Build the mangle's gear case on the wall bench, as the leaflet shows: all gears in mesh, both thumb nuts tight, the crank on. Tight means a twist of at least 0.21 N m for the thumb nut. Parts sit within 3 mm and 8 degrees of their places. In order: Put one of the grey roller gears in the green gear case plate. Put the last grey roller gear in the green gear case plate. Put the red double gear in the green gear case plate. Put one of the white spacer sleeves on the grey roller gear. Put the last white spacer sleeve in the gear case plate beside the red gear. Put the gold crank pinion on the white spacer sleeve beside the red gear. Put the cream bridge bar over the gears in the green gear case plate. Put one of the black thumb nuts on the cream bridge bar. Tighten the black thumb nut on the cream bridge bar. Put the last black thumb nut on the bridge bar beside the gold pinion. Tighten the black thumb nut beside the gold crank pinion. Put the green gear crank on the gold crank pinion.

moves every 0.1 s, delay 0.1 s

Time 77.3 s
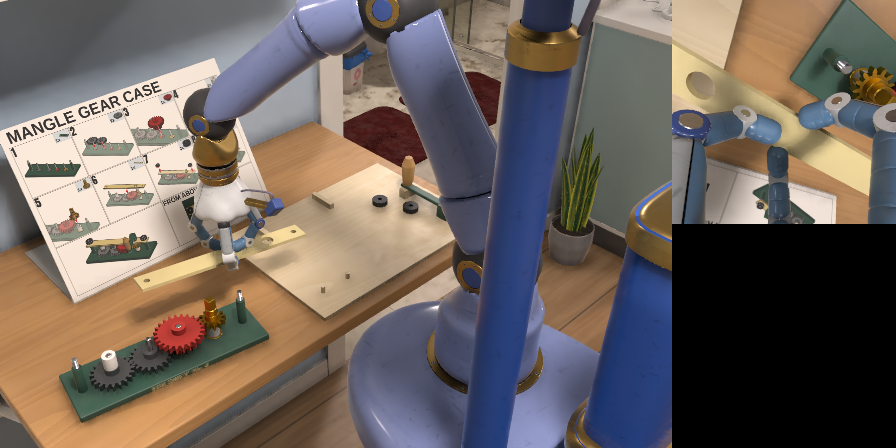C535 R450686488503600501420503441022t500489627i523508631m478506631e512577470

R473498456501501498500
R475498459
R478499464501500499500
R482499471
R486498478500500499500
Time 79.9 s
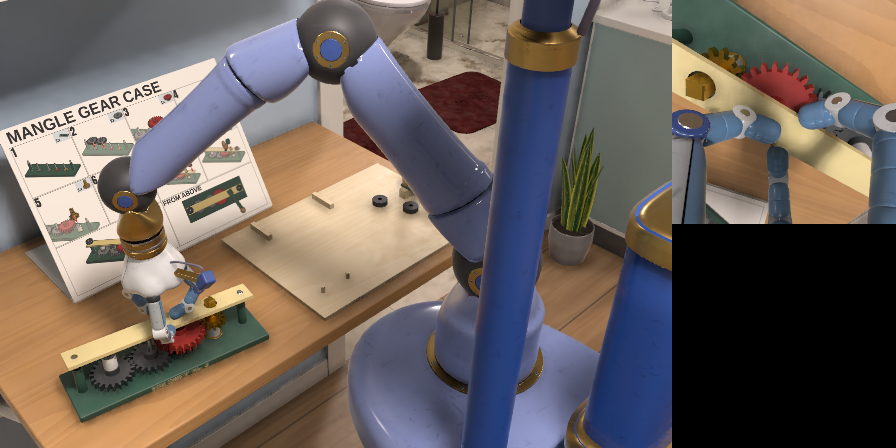C535 R434692464506600506418508443022t500488627i523508631m479506631e497583462

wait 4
R500502500
R500505500
R500505500
R500505500i486496493
Rt500495502i491498495m510500494
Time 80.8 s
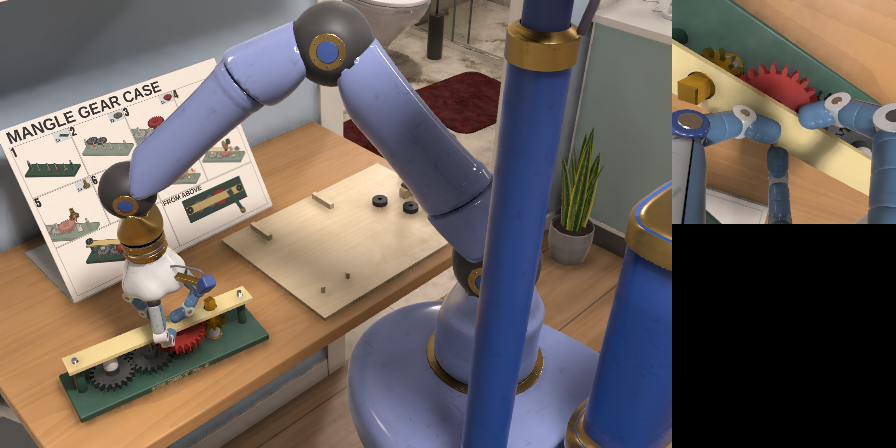C535 R434695464506600506418508443022t500488627i523508631m479506631e495584462

Rt500487506i499502499m502505499
Rt500482506i505506501m495509501
Rt500482506i505506501m494509501
Rt500484506i505507502m494508501
Rt500487505i502505501m497504501
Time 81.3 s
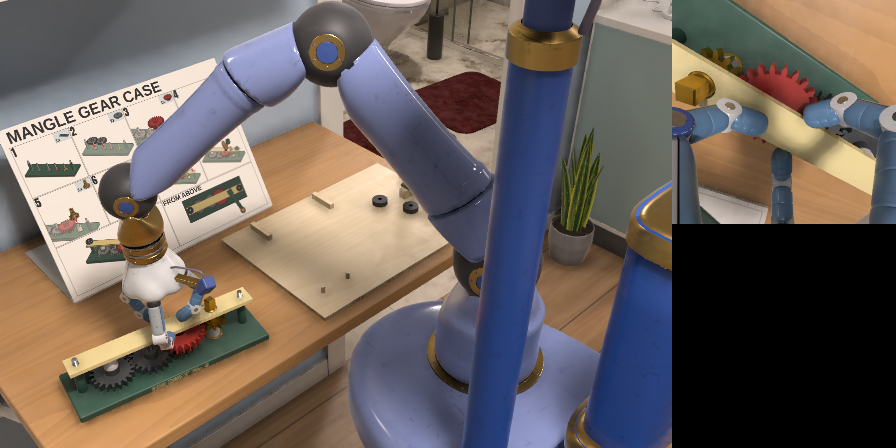C535 R434695464506600506418508443043t500472630i527513632m473515632e495584462

Rt500489505i500502500m500501500
R501501501
R501492501499500501500
R502482501498500502500t500494504i499500500
R502476500497500503500
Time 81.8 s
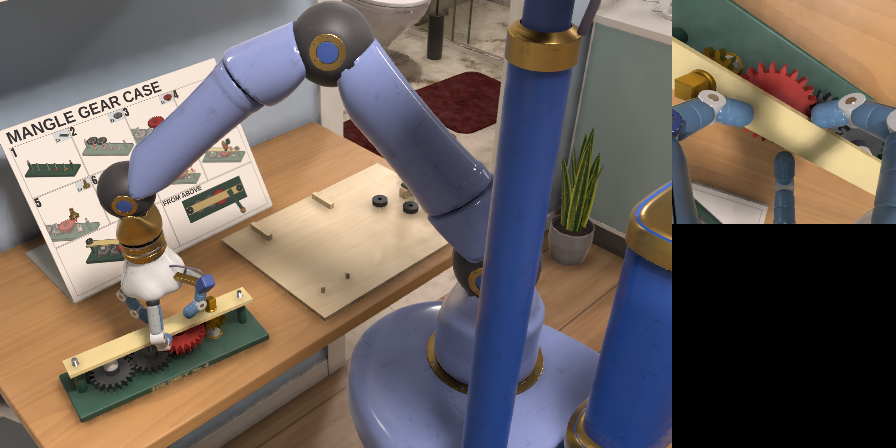C535 R434691464505600505418507443051t500462635i527516632m473516633e498582462

R501476500496500504500t500503499
R500482500497500503500t500506498
R500489500498500502500t500506497
R500495500t500504498
Rt500502499
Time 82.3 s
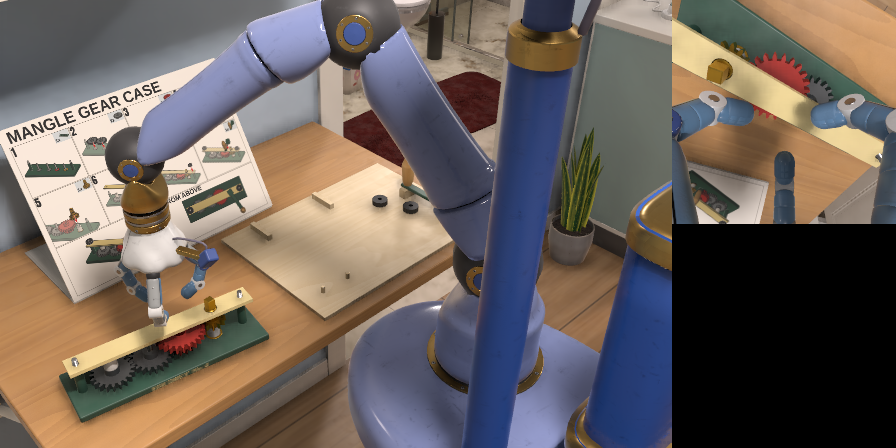C535 R434683464500600501418500443047t500467633i527516632m473516633e504579463

hold
hold
Rt500498502i502501502m498500502
Rt500488510i511506510m489506510
Rt500472515i527515515m473515515
R500499500t500462512i536521512m464521512
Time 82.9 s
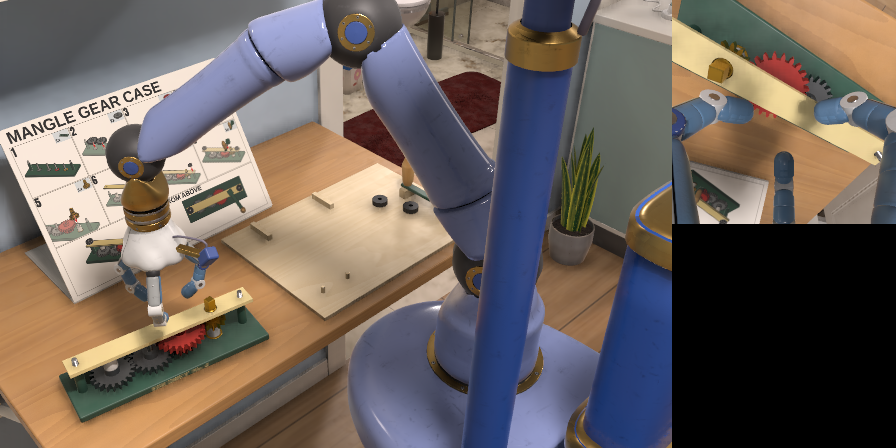C535 R434683464500600501418500443071t500456642i537522642m462522642e504579463

Rt500466505i532519505m468519505
Rt500477499i521512499m480512499
Rt500487498
Rt500494499
Rt500497500
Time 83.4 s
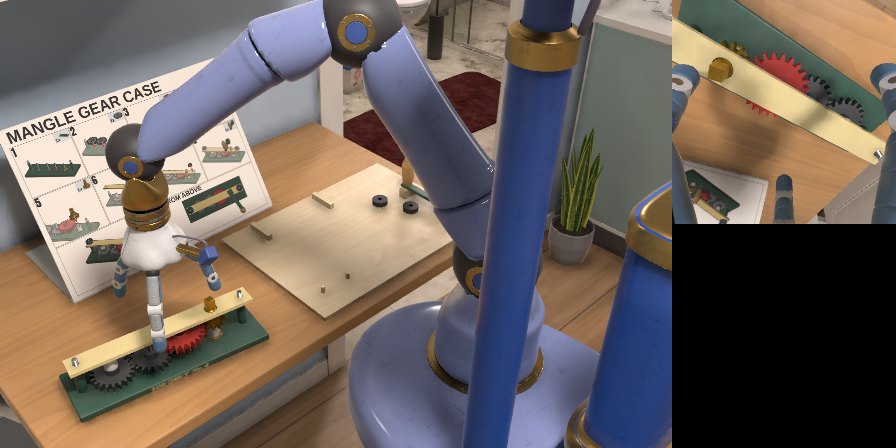C535 R434683464500600501418500443142t500419646i571541647m430541647e504579463

R502500502m499500500
R508498509499498500500
R516497519499496500500t500505500i497498500m503498500
R526498532500493500500t500510500i492495500m508495500
R534500542500491500500t500512500i489494500m510494500
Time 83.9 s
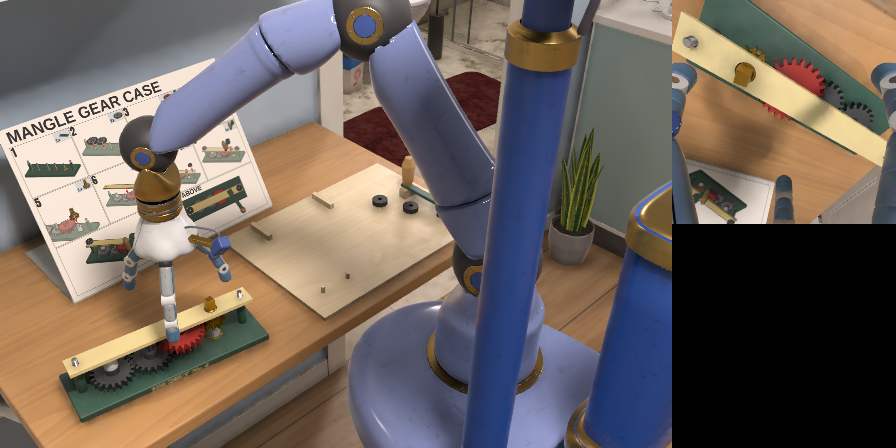C535 R440682471500600500421500438139t500423647i567539647m433539647e509576465

R538502547500490500500t500510500i490494500m510495500
R540503549500489500500t500507500i490494500m510495500
R540504549500489500500t500506500i490494500m510495500
R540504548500489500500t500505500i490494500m509494500
R541504549500489499500t500506500i490494500m509494500
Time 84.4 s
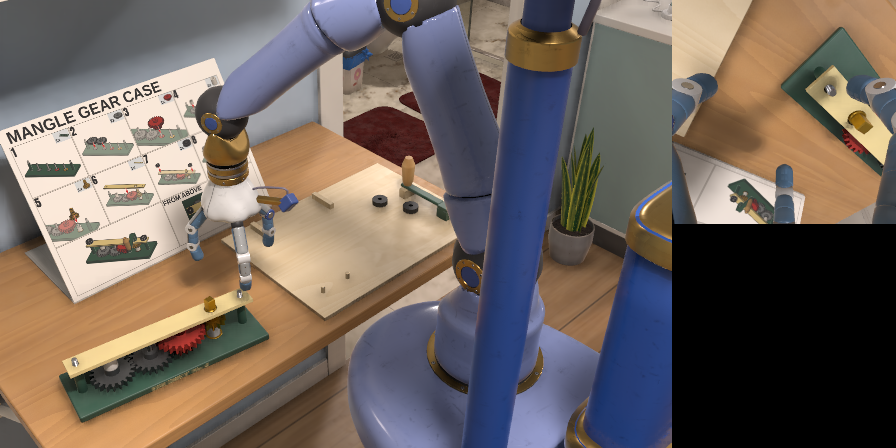C535 R462684496499600500435499424106t500436647i552529647m448530647e522573471

R540503549500490499500t500507500i490494500m510494500
R540504549501490499500t500508500i490494500m510494500
R540504549501489500500t500508500i490494500m510494500
R541504549500489500500t500508500i489494500m510494500
R541504548500489500500t500508500i489494500m511494500
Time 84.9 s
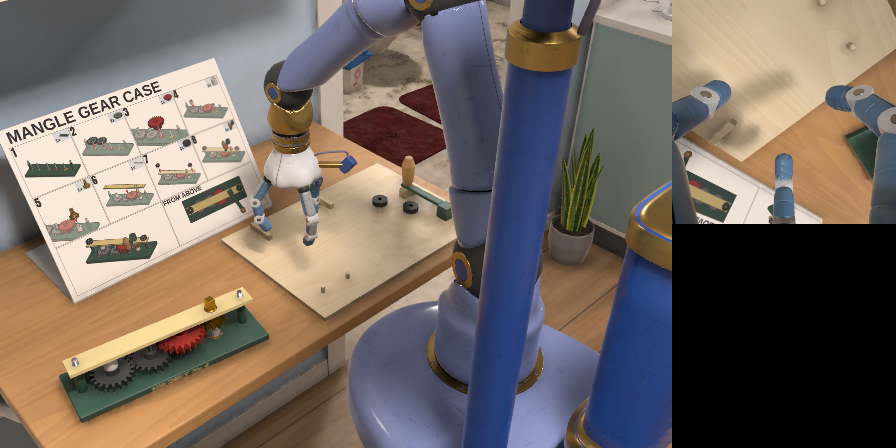C535 R486686524499600499453499412073t500448647i535520647m463521647e531573479

R540504548501489499500t500508500i489494500m511494500
R540504548501489499500t500511500i495498500m510494500
R540504549501490500500t500512500i495497500m505497500e512510522
R540504548501490500500t500512500i497498500m504498500
R538504546501490500500t500506500i498499500
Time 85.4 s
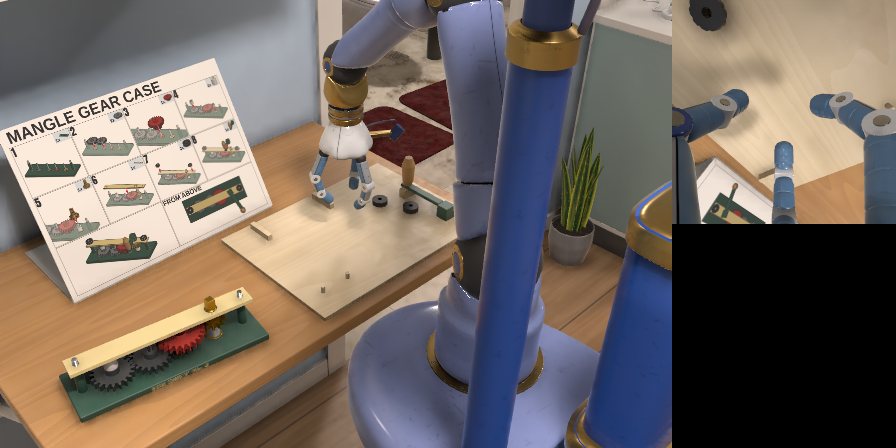C535 R507688550500600499471499404048t500465647i526515647m474515647e538579490

R534504541501491500500t500505498i491495497m509495497
R527503532501493500500t500503500i499500500m501500500
R518502522501495500500t500504499i496498499m503498499
R511500513501497500500t500511497i490494496m509494496
R507500509t500503500i502501500m497501500
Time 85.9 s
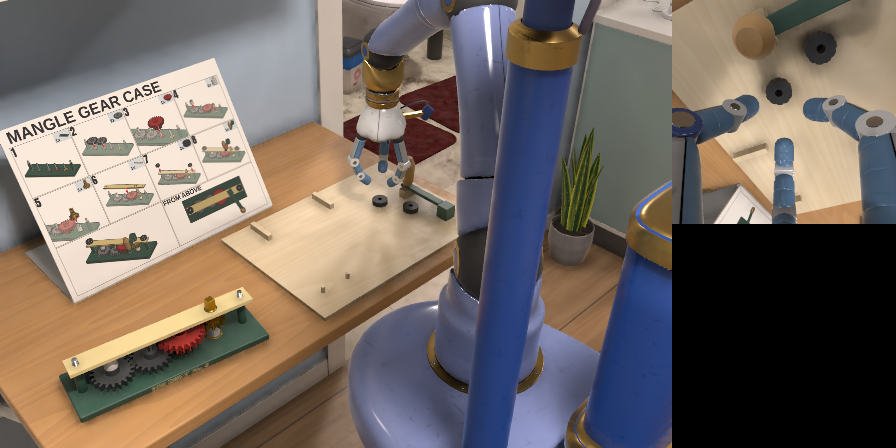C535 R518690562500600499481499402035t500471646i521512645m480512645e544584499

R503500504500499500500t500500501i505502501m495503501
hold
hold
Ri501501501
hold
hold
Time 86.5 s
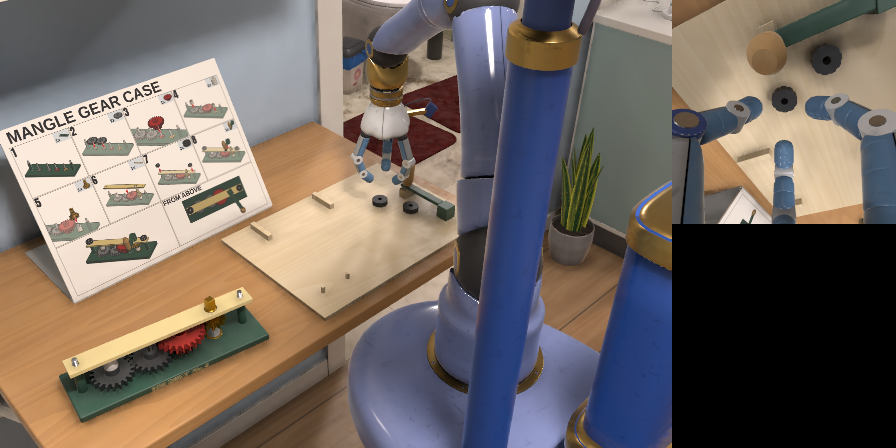C535 R519690563500600499482499402042t500471646i525514647m475514646e545585499

R498507499
R496519498501500499500
R495527498
R496528498i499500500
R498522499t500506500i494497500m505497500
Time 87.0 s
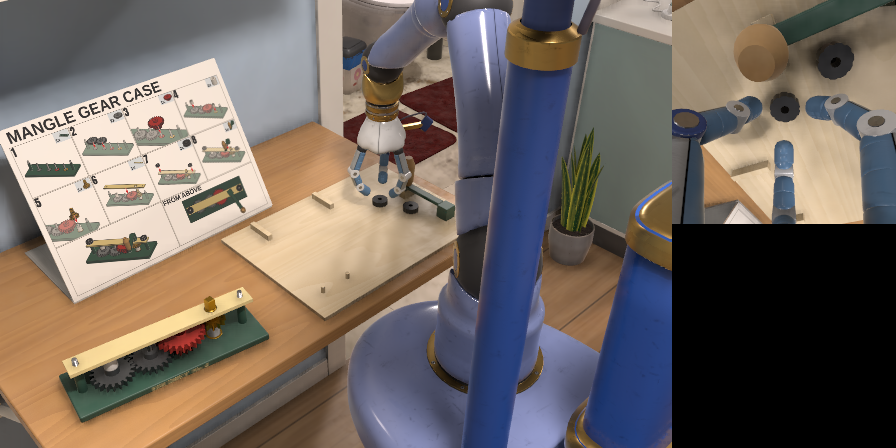C535 R517699563500600500482500402042t500471647i525514647m475515646e543588503

R499515500t500512500i490494500m509495500
R500508500t500512500i490494500m510494500
Rt500505500i495497500m505497500
Rt500501499i498498498m501499499
Rt500505497i493495496m507496496
Rt500510495i488493493m512493494
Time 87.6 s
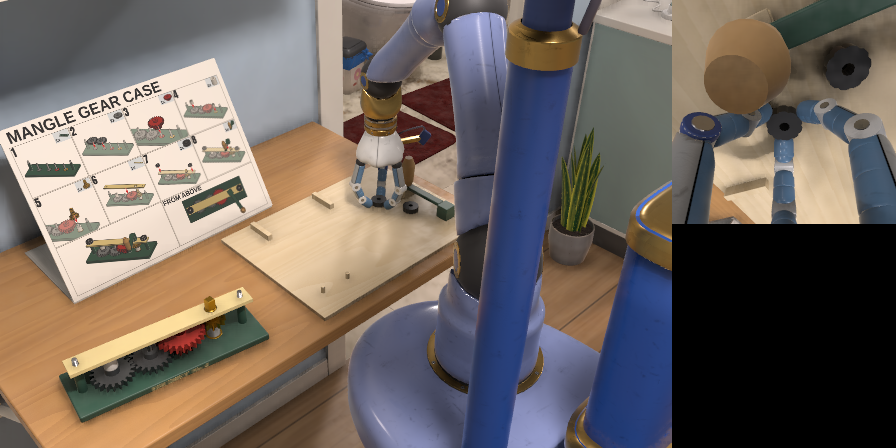C535 R517703563500600500482500402026t500480647i518510647m481511647e543590505

Rt500512495i485492493m514492493
Rt500511495i486492493
hold
R500496500
R500490500
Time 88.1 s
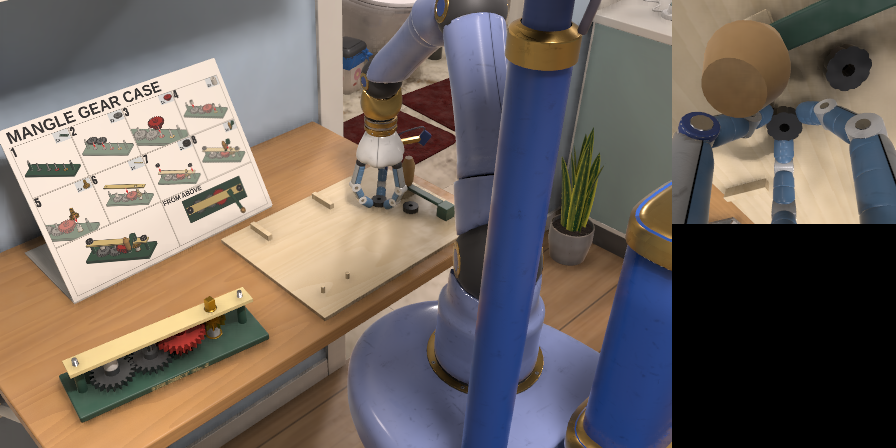C535 R517703563500600500482500402024t500481646i517510646m482510646e543590505

R499480498
R497470497
R495470494
R492477492
R492486491
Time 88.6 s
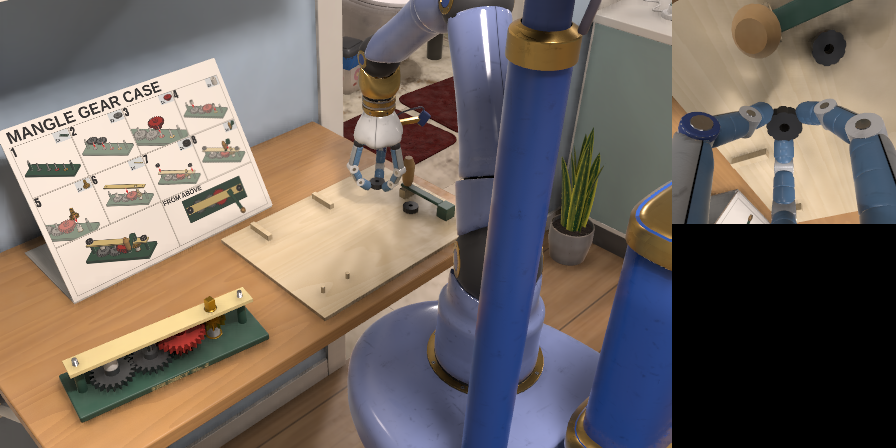C535 R515691560500600500482501402024t500481646i517510646m482510646e543584498

R494492493
R496497496
hold
R500499500
hold
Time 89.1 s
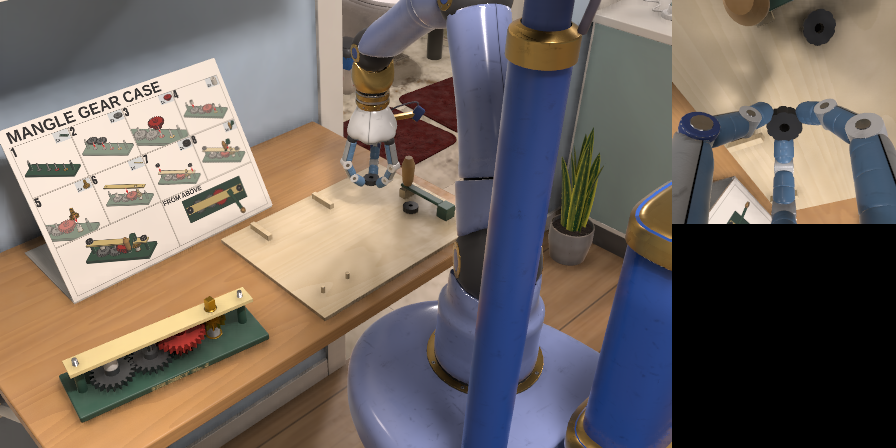C535 R513689558500600500482500402024t500481646i517510646m482510646e542583496

hold
R496496496500499500500
R491489490500496500500
R480486479500492500500
R469489467500488500500
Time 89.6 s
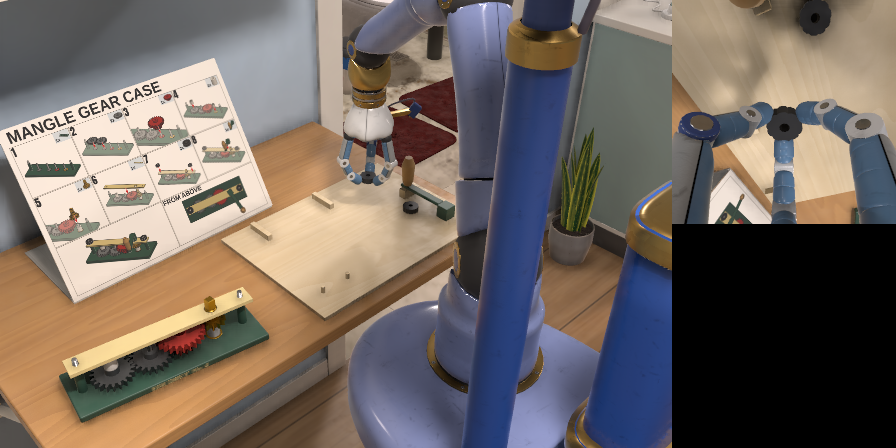C535 R509685554500600500488500401024t500481646i517510646m482510646e541580493

R461493458500485500500
R458496455499484500500
R456498453499483500500
R456499453499483500500
R456499453499483500500
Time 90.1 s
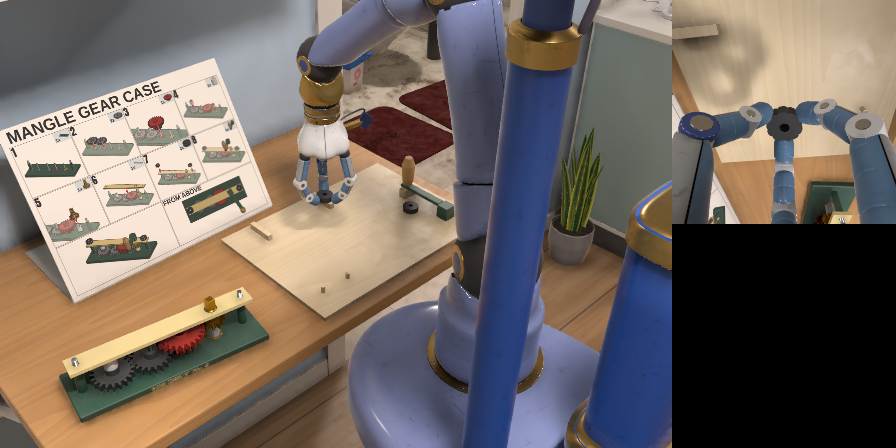C535 R487683531501600500517500402024t500481646i517510646m482510646e534575483

R457500454499483500500
R457500454500483501500
R457500453500484501500
R457500453499484500500
R457500454499483500500
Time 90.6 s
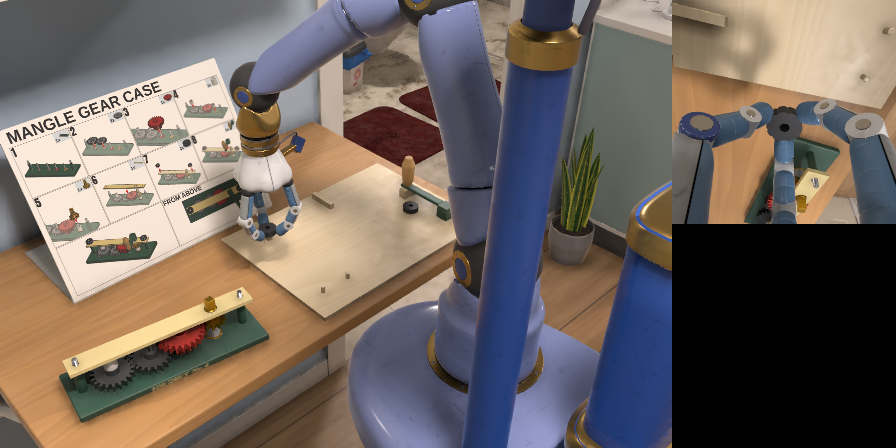C535 R463683506501600501546500411024t500481646i517510646m482511646e525575480

R456500454499483501500
R457500454499483501500
R457500453500483501500
R457500453500483501500
R457500453500483501500
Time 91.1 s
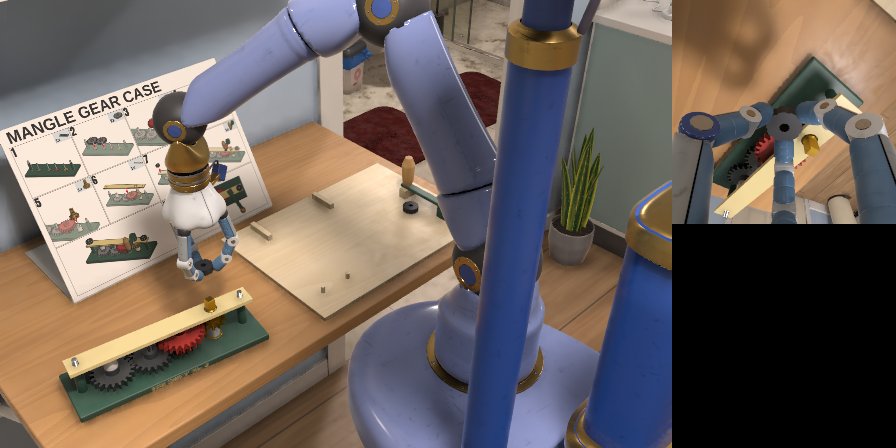C535 R440683482500600501572500430024t500481646i517510646m482511646e510581478

R458500454499484500500
R457500453499484500500
R457500454500483501500
R459500455500483501500
R462500458500485501500
